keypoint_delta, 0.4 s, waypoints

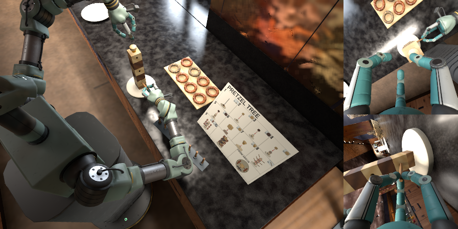R -133 883 676, -50 32 81, -48 67 -57, 6, tips 0 -9 146, 9 6 146, -10 6 146. L -203 610 804, 26 96 7, 45 -6 -89, 45, tips 0 31 147, 26 -15 146, -26 -15 147. Base. Camera 1888, 1 87 50, 100 -1 0

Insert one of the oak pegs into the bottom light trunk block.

R494504509497504497502496503t500504498i494498498m507497496 L501500499497500505501499497t500500500i500500500m500500500 B500499500
